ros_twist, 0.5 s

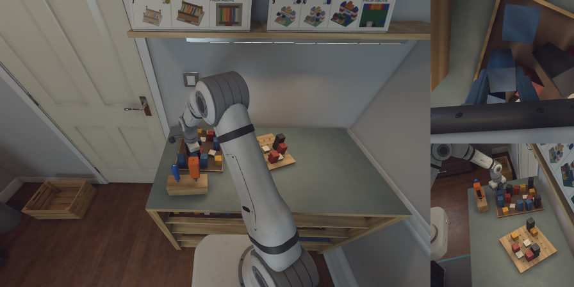R 554 271 88, 0 0 -100, 92 39 0, 36. Base. Camera 5 151 755, 69 1 -72, 1 -100 0

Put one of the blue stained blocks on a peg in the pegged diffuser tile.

twist: {linear: {x: -0.001, y: -0.005, z: 0.144}, angular: {x: 0.00, y: 0.00, z: 0.00}}
gripper: {position: 0.028}
cmd_vel: {linear: {x: 0.000, y: 0.000}, angular: {z: 0.000}}
